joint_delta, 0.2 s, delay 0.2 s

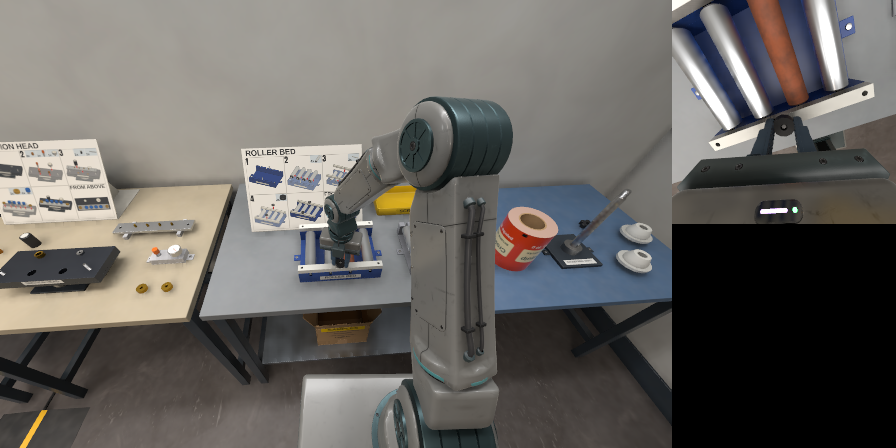R joints -1 30 20 118 -17 34 45, 477 133 84, 0 0 -100, -22 -98 0, 27. Torso joints 533. Base. Camera 5 149 726, 70 0 -71, -1 -100 0

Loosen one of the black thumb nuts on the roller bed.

R613528641503371523058473 B500500500
